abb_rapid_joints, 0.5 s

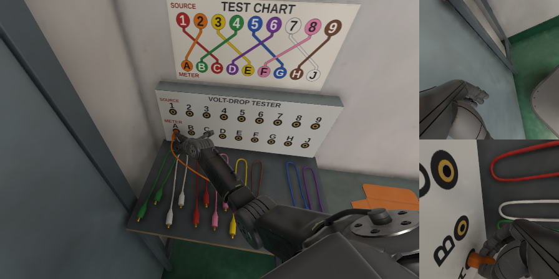R joints 26 2 -6 62 21 -34 163, 702 -164 976, 97 23 6, 5 6 -100, 10, tips 10 29 104, 20 48 105, 6 56 107, -9 36 47, -18 35 43. L joints -52 5 0 114 0 -45 0, 124 222 793, -34 7 -94, -94 4 34, 81, tips 13 10 103, 18 -89 104, 3 -90 105, -11 -90 102, -24 -88 86. Torso joints 904. Base. Head -26 47. Camera 124 -36 1574, 61 -30 -73, -43 -90 0
T_ROB_R: MoveAbsJ [26.4,1.9,-6.0,62.2,21.1,-33.5,163.0], vmax, fine, tool0;
T_ROB_R: g_MoveTo 10.4;
T_ROB_R: Set_thumb [10.4,28.9,104.1];
T_ROB_R: Set_index [20.1,48.4,104.8];
T_ROB_R: Set_middle [6.0,55.5,107.2];
T_ROB_R: Set_ring [-8.7,35.8,46.9];
T_ROB_R: Set_little [-18.2,34.9,42.9];
T_ROB_L: MoveAbsJ [-51.9,4.8,0.0,114.5,0.1,-45.5,0.3], vmax, fine, tool0;
T_ROB_L: g_MoveTo 80.6;
T_ROB_L: Set_thumb [12.8,10.4,103.3];
T_ROB_L: Set_index [17.7,-89.2,104.2];
T_ROB_L: Set_middle [3.4,-89.6,105.3];
T_ROB_L: Set_ring [-10.5,-90.1,102.1];
T_ROB_L: Set_little [-23.7,-88.0,85.7];
Set_torso [903.8];
Set_base [0.0,0.0,0.0];
Set_head [-25.7,47.0];

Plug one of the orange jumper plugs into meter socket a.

T_ROB_R: MoveAbsJ [26.4,1.9,-6.2,62.2,21.3,-33.6,162.9], vmax, fine, tool0;
T_ROB_R: g_MoveTo 19.3;
T_ROB_R: Set_thumb [10.7,23.2,104.3];
T_ROB_R: Set_index [20.4,54.7,104.8];
T_ROB_R: Set_middle [6.3,60.9,106.7];
T_ROB_R: Set_ring [-9.0,35.5,47.2];
T_ROB_R: Set_little [-17.9,34.9,43.1];
T_ROB_L: MoveAbsJ [-51.9,4.8,0.0,114.5,0.2,-45.6,0.3], vmax, fine, tool0;
Set_base [-0.2,0.1,0.0];
